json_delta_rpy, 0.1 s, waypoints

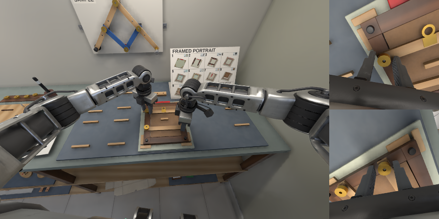R 446 -45 61, 0 0 -100, -99 13 0, 34. L 521 144 61, 0 0 -100, -45 -90 0, 34. Base. Head 6 48. Camera 118 9 525, 67 7 -74, 11 -99 0

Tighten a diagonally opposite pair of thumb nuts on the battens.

{"right": {"position": {"x": 0.1, "y": -0.4, "z": 0.3}, "rotation": {"roll": -0.2, "pitch": -0.2, "yaw": 54.2}}, "left": {"position": {"x": 0.0, "y": -0.5, "z": 0.0}, "rotation": {"roll": -0.2, "pitch": 0.1, "yaw": 53.9}}, "head": {"pan": 0.2, "tilt": 0.0}}
